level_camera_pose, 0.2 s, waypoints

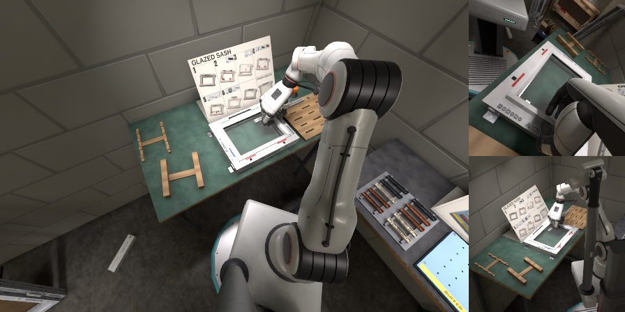R 202 661 566, 18 98 11, -85 21 -48, 9, tips 24 43 154, 25 85 156, 9 62 105, -14 57 94, -30 55 84. Base. Camera 698, 0 87 48, 100 0 0
R551665391518598511415521452009t500500500i500500500m500500500r500500500l500500500 B500500500

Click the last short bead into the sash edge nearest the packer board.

R551665392517598510415520452000t500504499i500493499m500499491r500500493l500501493
